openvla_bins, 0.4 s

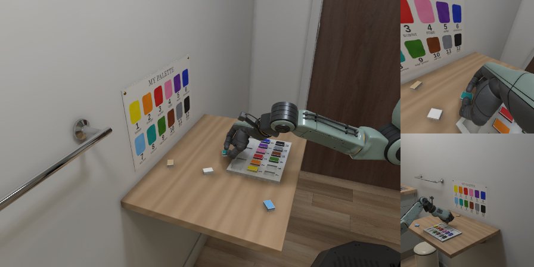R 90 64 983, -51 77 39, -5 -48 88, 6, tips 22 36 129, 24 71 131, 8 52 78, -13 49 70. Base. Camera 1375, -3 -87 -48

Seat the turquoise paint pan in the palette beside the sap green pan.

199 134 102 130 184 158 0 128 128 128 128 128 128 128 129 127 128 129 127 128 128 128
